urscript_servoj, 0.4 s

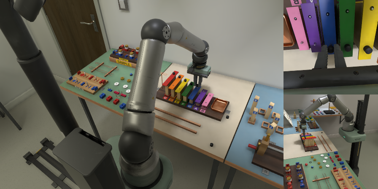R joints -16 42 -23 90 20 52 -13, 614 4 101, 0 0 -100, 2 100 0, 13. Torso joints 509. Base. Camera -235 -284 810, 59 48 -65, 55 -83 -12
servoj([-0.2862, 0.7367, -0.4091, 1.5693, 0.3461, 0.9072, -0.2277])
rq_move(225)
set_torso([0.509])
set_base([0.000, 0.000, 0.0000])

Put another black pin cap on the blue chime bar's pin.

servoj([-0.2828, 0.7451, -0.4051, 1.5743, 0.3493, 0.8945, -0.2314])
rq_move(234)
